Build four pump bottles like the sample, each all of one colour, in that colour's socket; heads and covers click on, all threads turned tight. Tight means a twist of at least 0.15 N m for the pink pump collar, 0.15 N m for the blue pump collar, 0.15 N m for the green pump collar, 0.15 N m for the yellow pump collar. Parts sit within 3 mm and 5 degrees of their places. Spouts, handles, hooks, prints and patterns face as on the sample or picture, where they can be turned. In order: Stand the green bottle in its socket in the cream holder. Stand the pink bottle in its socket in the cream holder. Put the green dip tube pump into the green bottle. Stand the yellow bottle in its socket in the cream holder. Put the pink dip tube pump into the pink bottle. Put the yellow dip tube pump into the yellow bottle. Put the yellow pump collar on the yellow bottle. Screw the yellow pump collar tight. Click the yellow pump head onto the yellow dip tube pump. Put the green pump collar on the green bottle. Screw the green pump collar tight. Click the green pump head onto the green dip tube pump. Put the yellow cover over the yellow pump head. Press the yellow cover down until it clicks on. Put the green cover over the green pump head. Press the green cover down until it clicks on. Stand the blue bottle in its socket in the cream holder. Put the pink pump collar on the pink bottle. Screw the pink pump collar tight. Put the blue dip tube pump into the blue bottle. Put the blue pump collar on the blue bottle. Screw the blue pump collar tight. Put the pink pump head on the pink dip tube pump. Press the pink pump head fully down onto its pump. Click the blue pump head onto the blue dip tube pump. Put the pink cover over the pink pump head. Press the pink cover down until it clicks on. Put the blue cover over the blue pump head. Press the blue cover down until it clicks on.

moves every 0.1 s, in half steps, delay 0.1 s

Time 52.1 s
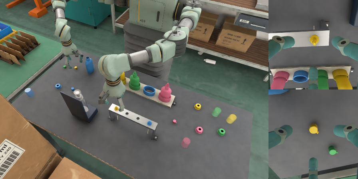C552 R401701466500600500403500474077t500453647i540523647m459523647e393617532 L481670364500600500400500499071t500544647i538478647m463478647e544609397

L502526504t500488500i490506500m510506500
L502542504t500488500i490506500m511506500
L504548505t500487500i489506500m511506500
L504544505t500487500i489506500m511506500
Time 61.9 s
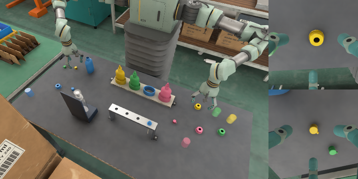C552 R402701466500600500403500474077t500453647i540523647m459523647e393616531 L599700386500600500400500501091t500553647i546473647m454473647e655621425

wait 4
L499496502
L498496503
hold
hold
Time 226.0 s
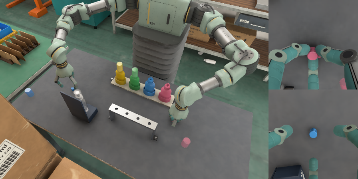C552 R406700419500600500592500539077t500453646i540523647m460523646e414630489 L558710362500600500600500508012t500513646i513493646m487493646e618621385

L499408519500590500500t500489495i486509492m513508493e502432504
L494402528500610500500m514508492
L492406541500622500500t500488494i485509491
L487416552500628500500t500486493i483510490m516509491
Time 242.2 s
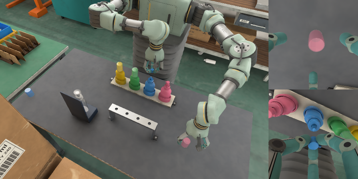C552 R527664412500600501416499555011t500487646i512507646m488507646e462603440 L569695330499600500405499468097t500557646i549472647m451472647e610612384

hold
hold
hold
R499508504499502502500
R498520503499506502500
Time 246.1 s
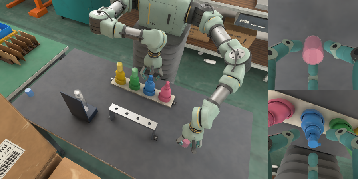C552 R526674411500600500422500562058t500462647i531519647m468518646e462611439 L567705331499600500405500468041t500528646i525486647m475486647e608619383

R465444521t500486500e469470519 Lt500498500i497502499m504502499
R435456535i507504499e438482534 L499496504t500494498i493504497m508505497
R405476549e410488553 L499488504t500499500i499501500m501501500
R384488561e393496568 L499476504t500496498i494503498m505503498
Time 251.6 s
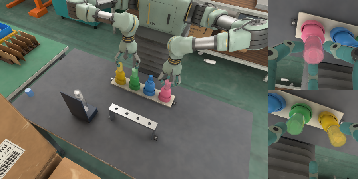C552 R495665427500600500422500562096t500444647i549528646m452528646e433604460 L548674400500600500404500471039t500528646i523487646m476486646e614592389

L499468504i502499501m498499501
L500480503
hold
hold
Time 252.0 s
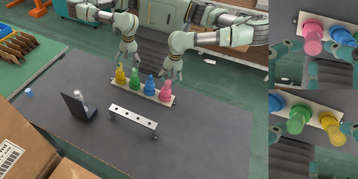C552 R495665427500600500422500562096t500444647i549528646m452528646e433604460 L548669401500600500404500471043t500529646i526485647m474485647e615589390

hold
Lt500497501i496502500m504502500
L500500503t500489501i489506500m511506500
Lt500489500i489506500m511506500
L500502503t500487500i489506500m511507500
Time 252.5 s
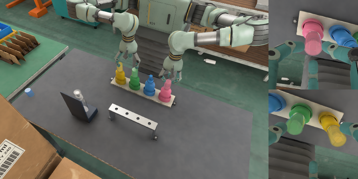C552 R495665427500600500422500562096t500444647i549528646m452528646e433604460 L548669400500600500404500471029t500522647i520489647m480488647e615589390

L499504502t500496499i496502498m504503498
L499508502t500490495i488507493m512507493
L499516504t500498499i498502499m502501499
L499522504t500492497i491506496m510505496
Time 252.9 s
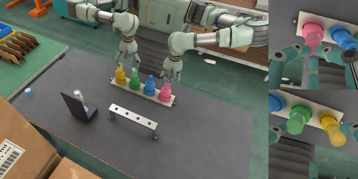C552 R495665427500600500422500562096t500444647i549528646m452528646e433604460 L548670400500600500404500471003t500511644i508495643m492495643e614590390

L499526504t500487494i485509491m515509491
L502532504t500485491i480512485m520512485
L505530504m518511486
Lt500488493i482510487
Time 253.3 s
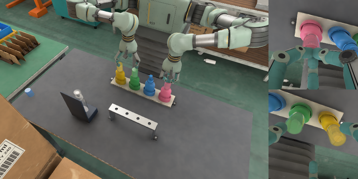C552 R495664428500600500422500562096t500444647i549528646m452528646e433604460 L547671401499600499404498471000t500506641i505497642m495496642e614590389

Lt500488494m517510488
hold
hold
L508518503
L508506503
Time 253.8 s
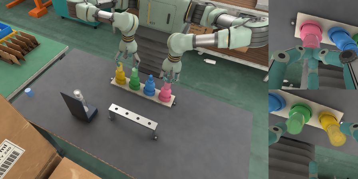C552 R495665428500600500422500562096t500444647i549528646m452528646e433605460 L547671400498600499404498471000t500506641i505497642m495497642e614591389

L508500503
L506494505
L505494504t500506504i504498504m496498504
Lt500502502i499501500m501501500
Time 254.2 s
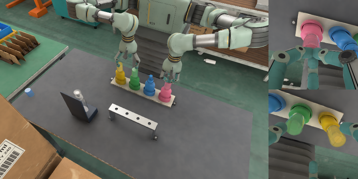C552 R495665427500600500422500562096t500444647i549528646m452528646e433605460 L548671400499600500404499471000t500506642i505497642m495497642e614590389

Lt500493497i488507493m512507493
Lt500501501i499500500m501500500
Lt500494497i491505495m509505495
Lt500487492i482510487m518510487
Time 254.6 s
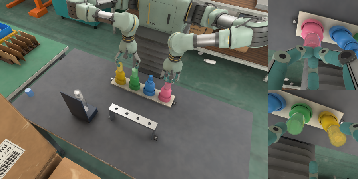C552 R495664427500600500422500562096t500444647i549528646m452528646e433604460 L548671400499600500404500471000t500508644i506497644m494497644e614590389

Lt500486492
Lt500489494i484509489m516509489
Lt500505503i504497503m496497503
L500490503t500509503i507495503m493496503
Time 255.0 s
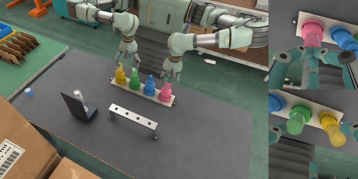C552 R495665427500600500422500562096t500444647i549528646m452528646e433604460 L548671400500600500404500471000t500507644i506497644m494497644e614590389

L500478503t500520503i518489503m482490503
L500468503t500529502i526485502m474485502
L500464503t500525500i524486500m476485500
L499472504t500515499m484490499
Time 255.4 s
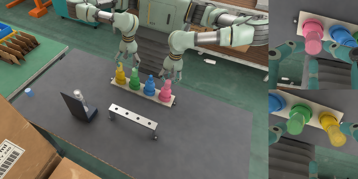C552 R495665427500600500422500562096t500444647i549528646m452528646e433604460 L548667400500600500404500471046t500533648i526485648m474486648e615589390

hold
L500492503
hold
hold
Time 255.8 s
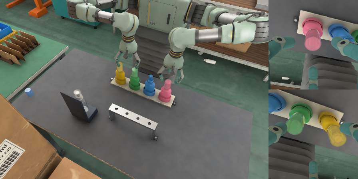C552 R495665427500600500422500562096t500444647i549528646m452528646e433604460 L548665401500600500404500471069t500543647i537479647m463478647e616587391

hold
B499498503
B496492512
B493483525
B489475538
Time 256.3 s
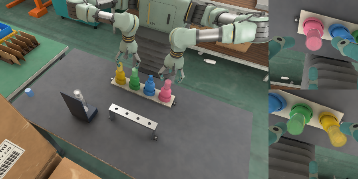C552 R495665427500600501421499561096t500444647i549528646m452528646e433604459 L549665401499600500405500470070t500543647i537479647m463478647e616587393

B486467549
L494496508 B483460559
B482454567
B481450573
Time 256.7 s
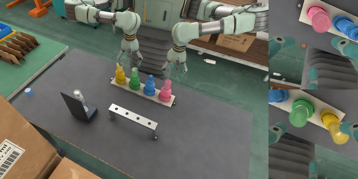C552 R497664431500600500413500550096t500444647i549528646m452528646e430604455 L554665413500600500410500457070t500543647i537479647m463478647e621586413

B480448578
B479447580
B479447579
B480448576
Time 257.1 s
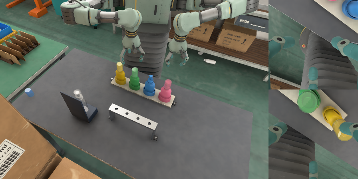C552 R499665438500600500404500529096t500444647i549528646m452528646e429604446 L558665432500600500421500438070t500543647i537479647m463478647e624587447

B481451572
B483455566
B485462557
B487469547
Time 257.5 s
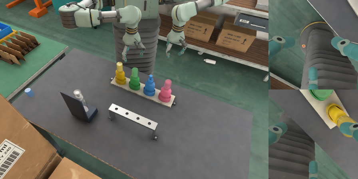C552 R498664445500600500400500506096t500444647i549528646m452528646e430604435 L558664453500600500438500422070t500543647i537479647m463478647e618587486

B490477535
B493485523
B497493511
hold
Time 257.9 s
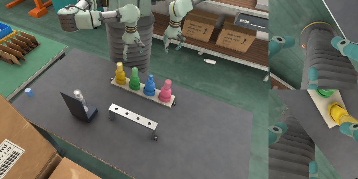C552 R498665447500600500400500498096t500444647i549528646m452528646e430605432 L556665460500600500445500416070t500543647i537479647m463478647e615587496

hold
hold
hold
hold
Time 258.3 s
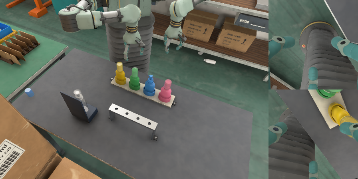C552 R499665447499600500400499497096t500444647i549528646m452528646e431604432 L557665461499600500446500416070t500543647i537479647m463478647e615587497

hold
hold
hold
hold
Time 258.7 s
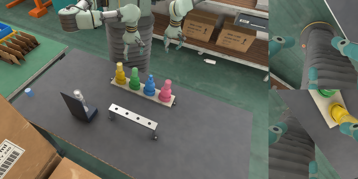C552 R499664447500600500400500497096t500444647i549528646m452528646e431604432 L557665461500600500445500416070t500543647i537479647m463478647e615587497

R496488502
R487476501
R465466494
R436466486
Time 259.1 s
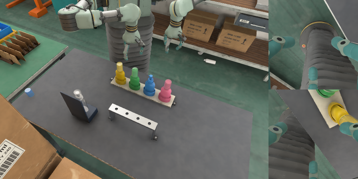C552 R498663447500600500400500497096t500444647i549528646m452528646e430603433 L557665461500600500446500416070t500543647i537479647m463478647e615587497

R402478478
R375492471
R356510467
R350520465
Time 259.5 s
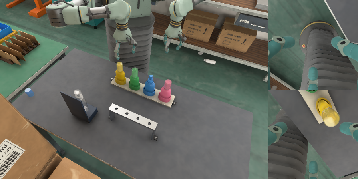C552 R484659443500600500400500497096t500444647i549528646m452528646e414601436 L557665461499600500445500416070t500543647i537479647m463478647e615587497

R351530466
R354534466
R355536464
R355536464
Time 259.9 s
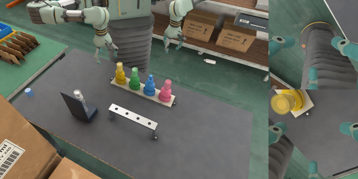C552 R458664437500600500400500497096t500444647i549528646m452528646e389605448 L557665461500600500445500416070t500543647i537479647m463478647e615587497

R354536466
R354536466
R354536466
R354536466
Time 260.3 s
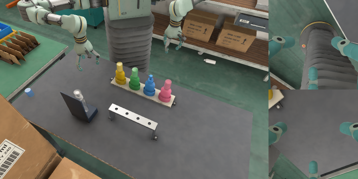C552 R433671431500600500400500497096t500444647i549528646m452528646e370611464 L557665461500600500446500416070t500543647i537479647m463478647e615587497

R356536467
R355534464
R357536465
R355536464
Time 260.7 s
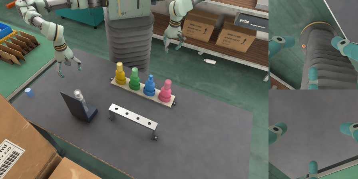C552 R407678424500600500400500497096t500444647i549528646m452528646e361616477 L557665461500600500446500416070t500543647i537479647m463478647e615587497

R356536467
R354534466
R356534467
R357534465
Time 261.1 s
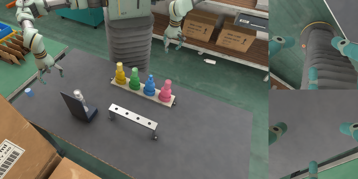C552 R382684418500600501400500497096t500444647i549528646m452528646e357619484 L557665461500600500446500416070t500543647i537479647m463478647e615587497

R363534467
R372530469
R391524473e521500458
R413518481e523500458 Le498498496
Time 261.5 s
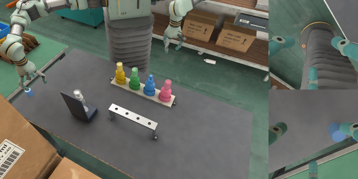C552 R355692411501600501400501497096t500444647i549528646m452528646e359620480 L557665461500600500445500416070t500543647i537479647m463478647e615587497

R438512487
R460506493
R481500496
hold
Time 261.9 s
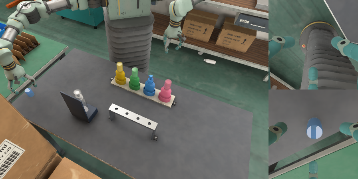C552 R344694409500600500400500497096t500444647i549528646m452528646e361620476 L557665461500600500446500416070t500543647i537479647m463478647e615587497

hold
hold
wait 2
R505496504
R506496505
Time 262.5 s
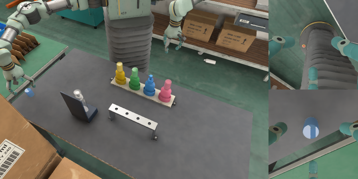C552 R343694408500600500400500497096t500444647i549528646m452528646e361620475 L557665461500600500445500416070t500543647i537479647m463478647e615587497

hold
hold
hold
R505508504t500506500i495497500m506497500
R506522502t500512500i489494500m511494500
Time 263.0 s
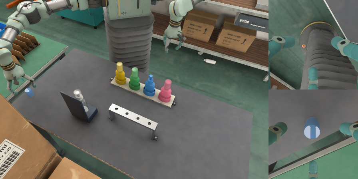C552 R344694409500600500400500497096t500444647i549528646m452528646e361620476 L557665461500600500445500416070t500543647i537479647m463478647e615587497

R506540502t500511500i489494500m511494500
R506546502t500511500i490494500m510494500
R506542502t500511500i490494500m510494500
R506532502t500512500i490494500m510494500
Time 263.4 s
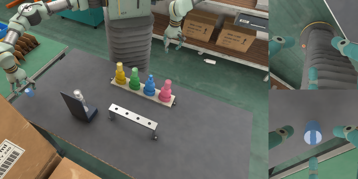C552 R344700408500600500400500497070t500457647i538522646m463522646e362622475 L557665461500600500446500416070t500543647i537479647m463478647e615587497

R503518502t500513500i490494500m510494500
Rt500511500i490494500m510494500
R500500503t500506500i496497500m504498500
R502498501t500503500i496497500m504498500
